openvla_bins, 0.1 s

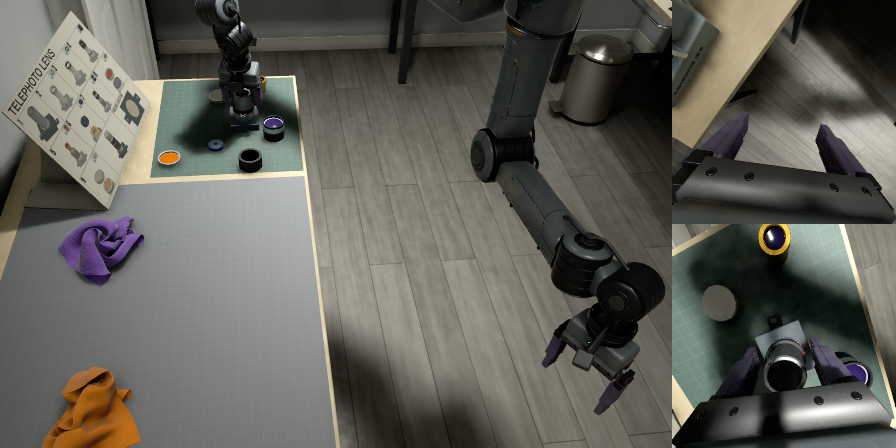R -242 -321 1635, -1 54 84, 99 10 -5, 71. L 388 253 1006, -12 76 64, -59 -57 57, 94. Base. Camera 1008, 4 -70 -71

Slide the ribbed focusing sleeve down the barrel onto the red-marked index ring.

129 128 124 127 120 122 193 128 128 128 128 128 128 255 128 128 128
